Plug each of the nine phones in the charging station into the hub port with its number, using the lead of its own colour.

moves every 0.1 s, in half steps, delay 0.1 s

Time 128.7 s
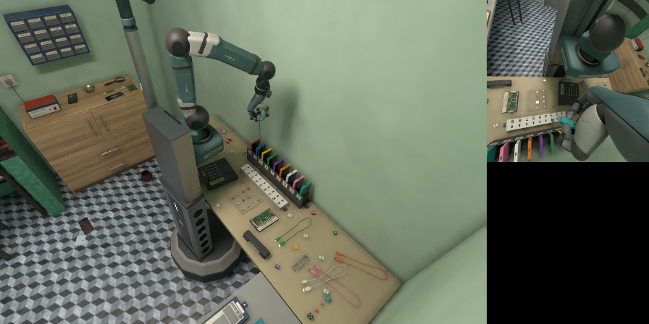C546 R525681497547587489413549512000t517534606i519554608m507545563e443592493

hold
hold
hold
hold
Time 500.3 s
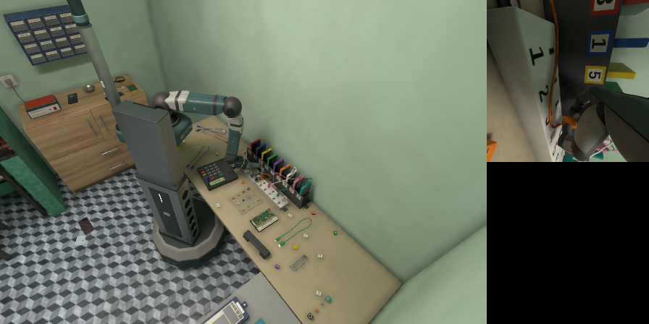C546 R533798504550565443579491560003t515534606i518559608m507546563e489675513

R494512503506504501500
R494512503506504501500
R494512505
hold
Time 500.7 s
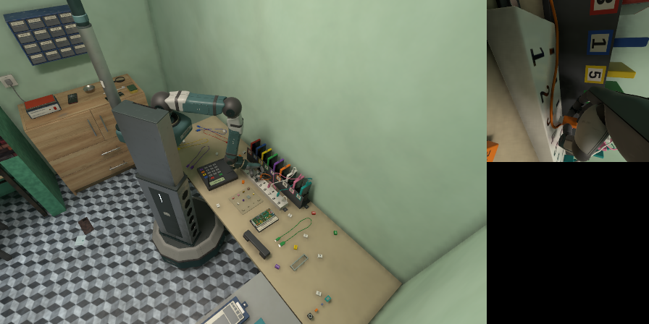C546 R533799504550566444580489558003t514535606i518559608m507546563e489676513

hold
hold
R496512500515510512500
R498510498530520521500
R498510498532522521500
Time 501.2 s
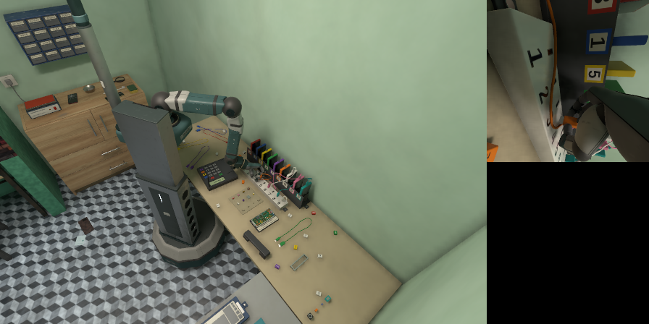C546 R533799503546571446582489556003t514535605i518559608m507546563e489674513

R496508498526518515500
R496508500504504504500
R494508503483488492500
R495508507470478485500
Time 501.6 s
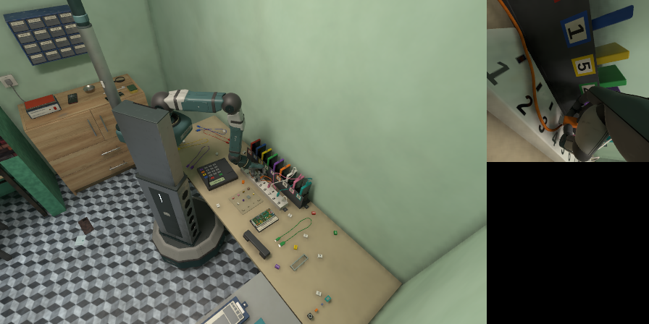C546 R533800503534582454589489545002t513535605i518559608m507546563e489669512

R495508509464476482500
R495508507470480487500
R494508505479488496500
R496508502494496501500
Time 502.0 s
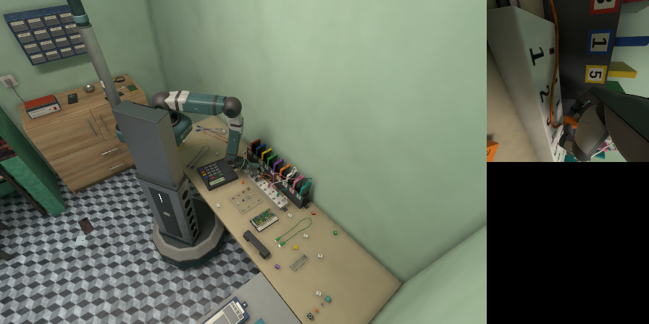C546 R533799503550566443580491560002t514535606i518559608m507546563e489675513

R496506500508504501500
R498506498517510504500
R498506500521512510500
R496506500515510508500
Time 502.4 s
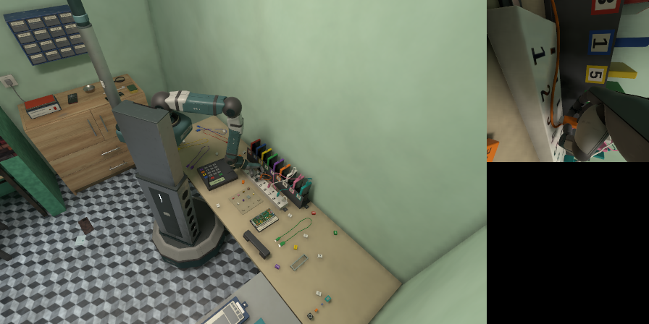C546 R533799503548568444581490558002t514535606i518559608m507546563e489675513

hold
R496506502
hold
R496506502502500502500
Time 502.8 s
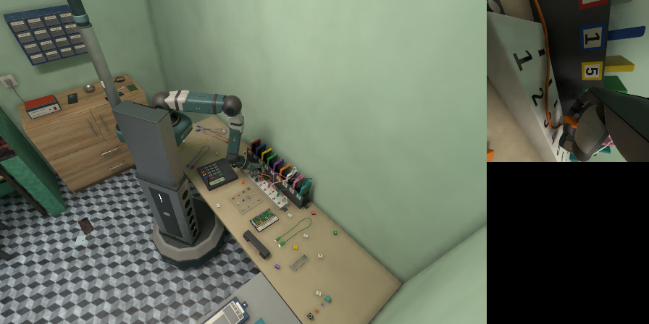C546 R533799503544573447584489554002t514535606i518559608m507546563e489673513

R498506500509506505500
R498508498515510508500
R498508496521514512500
R498508498522516514500
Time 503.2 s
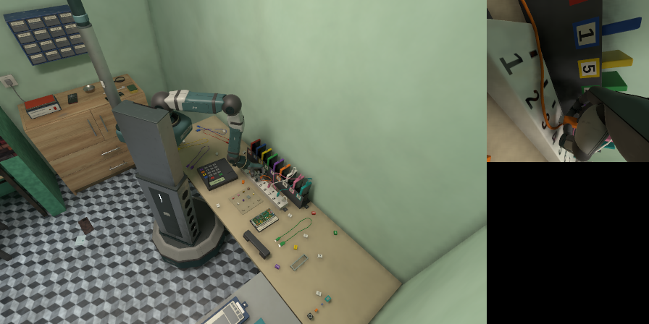C546 R533799503536580452588488547002t514535605i518559608m507546563e489670512

R498508500504504504500
R496508502483488492500
R497508506470478483500
R497508506464476482500
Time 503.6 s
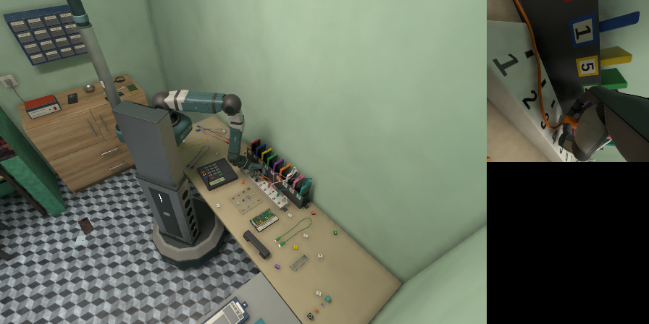C546 R533799503539577450586489550002t515535605i518559608m507546563e489670512

R496510504469480489500
R496510502480488498500
R498510500496498500500
R498510500508504499500
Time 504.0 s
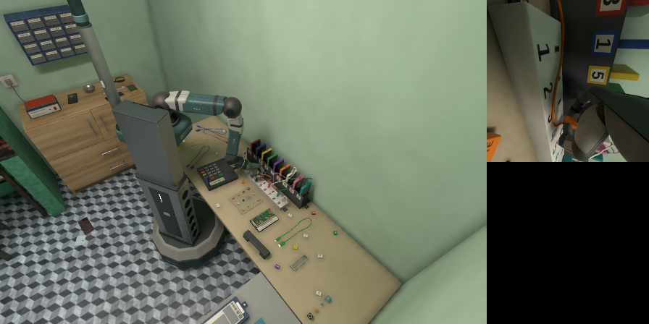C546 R533799503550564442579493561002t515535605i518559608m507546563e489676513

R498510498517510504500
R498512498519512510500
R498510500513508507500
hold
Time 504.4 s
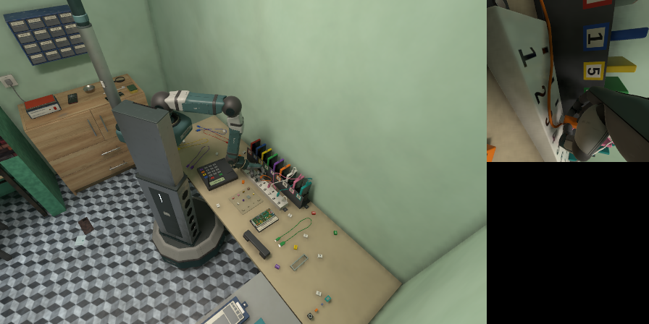C546 R533799503544572447583489554002t514535605i518559608m507546563e489674513

hold
R496510502509506505500
R496510502517510510500
R496510500522514514500
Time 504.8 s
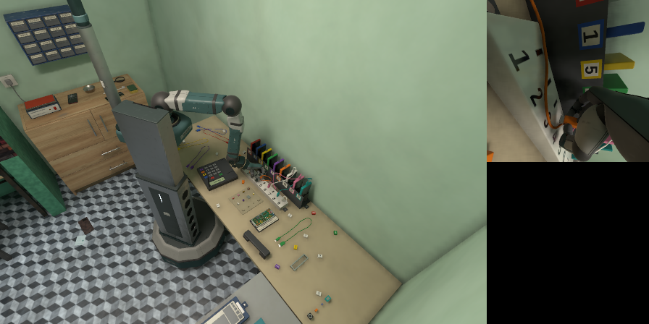C546 R533799503541576449585488551002t514535605i518559608m507546563e489673512

R496510498522516514500
R494510501504504504500
R494510505483488492500
R495510507468478483500
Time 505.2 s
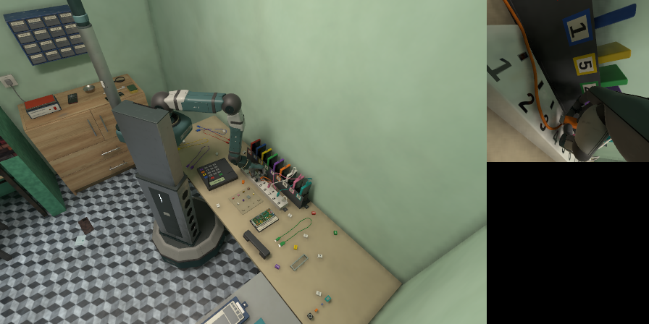C546 R533800503535581453588489546002t514535605i518559608m507546563e489669511

R495510507464476482500
R495512507471480489500
R494512505480488498500
R496512500494496501500
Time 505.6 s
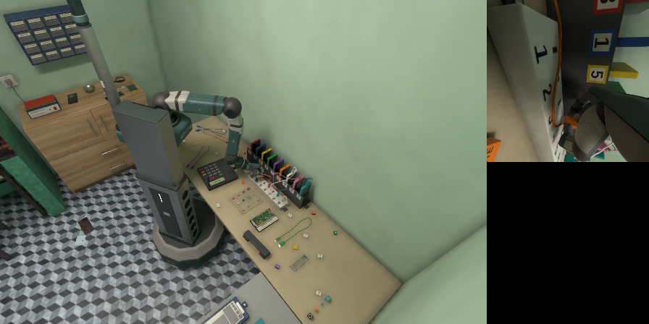C546 R533799503550565443579492560002t514535605i518559608m507546563e489676513

R496512500506504501500
R498512500517510504500
R498512500521512510500
R496512500515508508500
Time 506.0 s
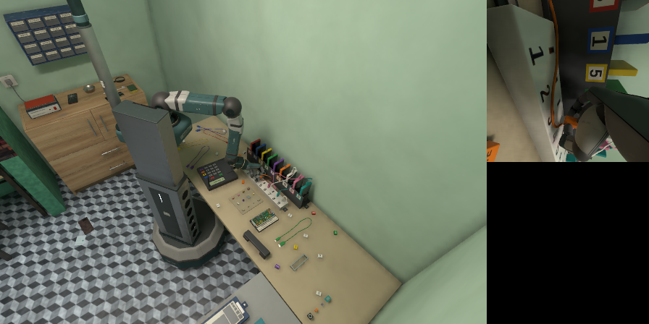C546 R533799503547570445582489556002t514535605i518559608m507546563e489675513

hold
hold
hold
hold
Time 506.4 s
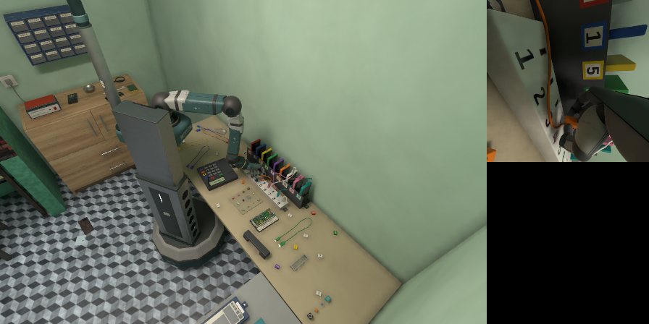C546 R533800503543573447584489553002t514535605i518560608m507546563e489673512

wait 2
R496500502t506517490
R498492502498500500500
R500490502495498494500t505516490i504481488
R500488502495496488500t504516490i504482488
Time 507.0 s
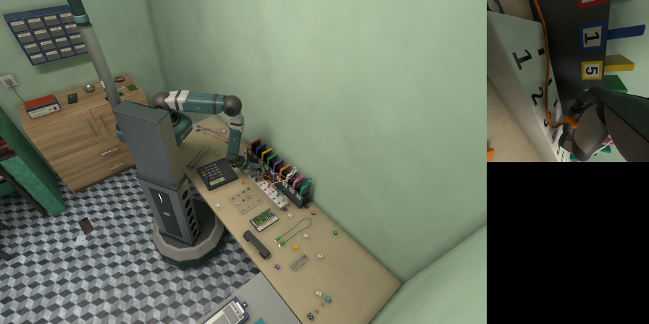C546 R533799503543573447584489554002t515535606i518559608m507546563e489672512

R500492500495498490500t503514491i503484490
Rt502510494i502488493m500500499
R500500500498500498500t501506497i501491496
R500500500i501492496
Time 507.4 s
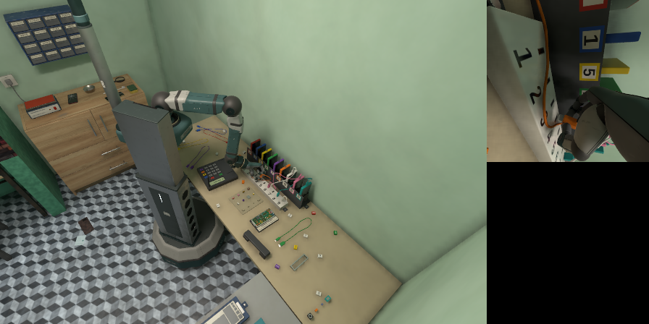C546 R533797503548569446582486555003t516534606i518559608m507546563e489673513

hold
Rt501506496
hold
hold
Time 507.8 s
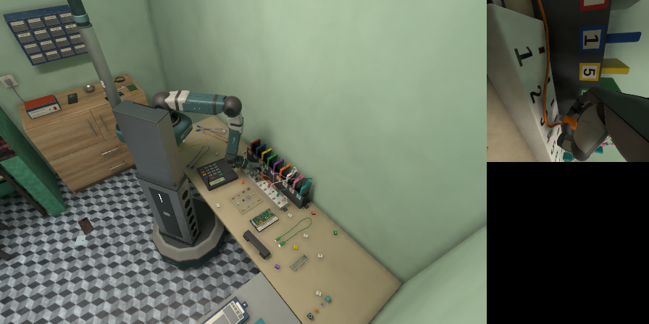C546 R533797503549568445582486556003t516534606i518559608m507546562e489674513

R504502498496498500500
R508504495494498501500
R508504495494498503500
R506504497496498502500
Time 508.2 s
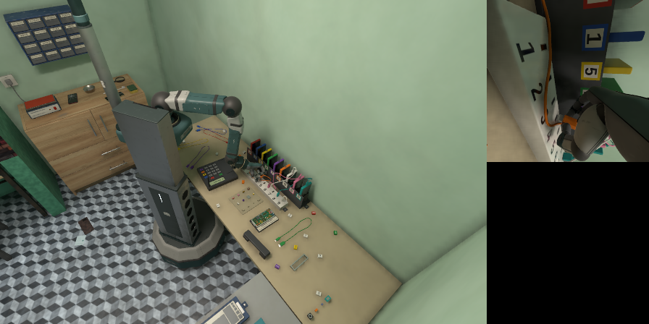C546 R534797502549567444581488557003t517534606i518559608m507546562e489674512

R502504500498498500500
R500506500
R498506500
Rt500507497i502490495m500500501
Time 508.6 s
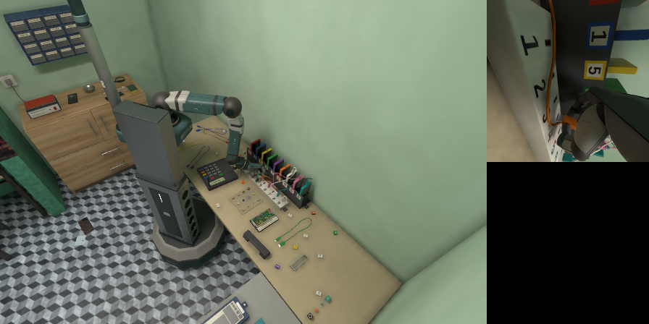C546 R535798502549566443581490558003t516534605i518559608m507546562e489675512

R494504503t500508496i502489494
R492504503t501510495i503487493
R490504503t502512494i503486492
R490504503t503513493i503484491
